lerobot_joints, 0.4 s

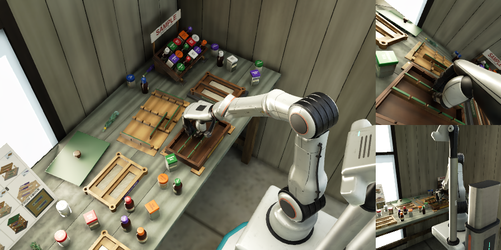R joints 23 6 130 68 14 -91, 569 -146 46, 7 -3 -100, 100 -6 7, 2, tips 20 53 176, 33 75 178, 9 77 178, -14 61 79, -31 59 72. Torso joints 447. Base. Camera 60 653 1288, 35 -52 -78, -83 -55 -1
{"j1.pos": 23.0, "j2.pos": 5.7, "j3.pos": 130.5, "j4.pos": 68.4, "j5.pos": 14.2, "j6.pos": -90.9, "grip.pos": 1, "thumb_x.pos": 20.4, "thumb_y.pos": 53.3, "thumb_z.pos": 176.0, "index_x.pos": 32.6, "index_y.pos": 75.5, "index_z.pos": 178.4, "middle_x.pos": 8.8, "middle_y.pos": 76.9, "middle_z.pos": 178.1, "ring_x.pos": -14.3, "ring_y.pos": 61.3, "ring_z.pos": 79.2, "little_x.pos": -31.4, "little_y.pos": 59.4, "little_z.pos": 72.2, "t1.pos": 447.4, "forward.pos": 0.0, "left.pos": 0.0, "turn_left.pos": 0.0}

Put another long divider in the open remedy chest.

{"j1.pos": 23.1, "j2.pos": 5.6, "j3.pos": 130.5, "j4.pos": 68.1, "j5.pos": 14.3, "j6.pos": -90.6, "grip.pos": 10, "thumb_x.pos": 21.4, "thumb_y.pos": 47.7, "thumb_z.pos": 176.1, "index_x.pos": 32.9, "index_y.pos": 83.3, "index_z.pos": 178.3, "middle_x.pos": 8.7, "middle_y.pos": 83.3, "middle_z.pos": 177.6, "ring_x.pos": -14.3, "ring_y.pos": 59.3, "ring_z.pos": 84.7, "little_x.pos": -30.9, "little_y.pos": 57.4, "little_z.pos": 76.7, "t1.pos": 447.4, "forward.pos": 0.0, "left.pos": -0.1, "turn_left.pos": 0.0}
